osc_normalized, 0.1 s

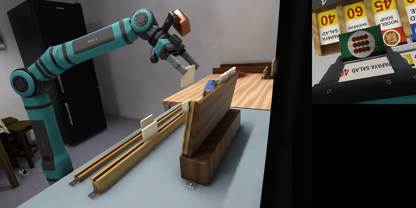R 663 290 296, 71 8 -70, -10 99 0, 87. Camera 980 -239 373, -65 70 -30, 76 65 -11

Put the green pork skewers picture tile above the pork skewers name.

[0.129, -0.003, 0.006, -0.002, 0.006, 0.000, -0.41]
